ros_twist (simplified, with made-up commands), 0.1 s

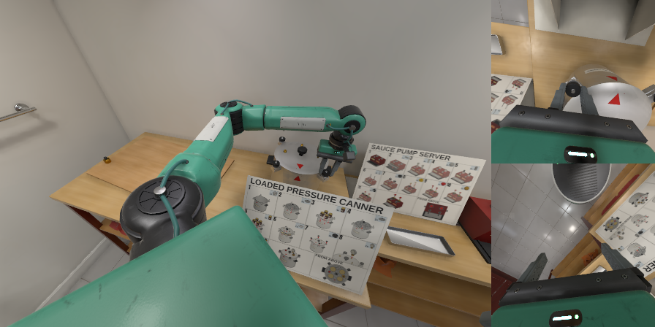R 397 -149 1146, 0 0 -100, 0 100 0, 110. L 602 282 1019, 0 0 -100, -60 80 0, 29. Base. Head 57 41. Camera 101 71 1453, 40 63 -66, 84 -54 0

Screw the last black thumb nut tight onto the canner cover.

right_twist: {linear: {x: 0.000, y: 0.000, z: 0.000}, angular: {x: 0.00, y: 0.00, z: 0.00}}
right_gripper: {position: 0.110}
left_twist: {linear: {x: 0.000, y: 0.000, z: 0.000}, angular: {x: -0.03, y: -0.03, z: -2.23}}
left_gripper: {position: 0.021}
cmd_vel: {linear: {x: 0.000, y: 0.000}, angular: {z: 0.00}}
head: {pan: 0.00, tilt: 0.00}
